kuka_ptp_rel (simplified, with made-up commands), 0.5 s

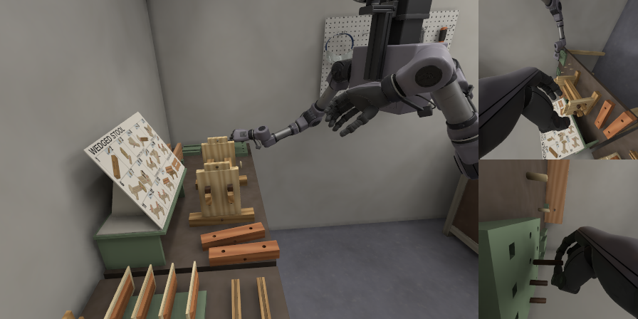R joints -4 37 72 -62 -29 49, 490 -650 876, 21 -87 -45, 96 9 27, 0, tips 15 35 108, 21 54 110, 5 44 64, -12 41 57, -27 39 52. L joints 40 45 117 97 -94 -78, 525 278 1204, 67 -25 -70, 35 94 0, 46, tips 15 -16 124, 23 -77 125, 5 -77 125, -14 -78 122, -35 -78 109. Torso joints 624. Base. Camera 1017 775 1416, -34 -85 -40, -92 39 -5

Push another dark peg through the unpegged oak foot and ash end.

R: PTP_REL {A1 5.14, A2 -0.94, A3 10.75, A4 22.62, A5 -8.35, A6 -13.37}
R: GRIP(0.5)
R: SET_middle({middle_x 0.0, middle_y 1.0, middle_z -0.8})
R: SET_ring({ring_x -0.1, ring_y 0.7, ring_z -1.2})
R: SET_little({little_x -0.1, little_y 0.5, little_z -1.0})
L: PTP_REL {A1 0.00, A2 0.06, A3 -0.01, A4 0.04, A5 0.00, A6 -0.02}
L: GRIP(46.2)
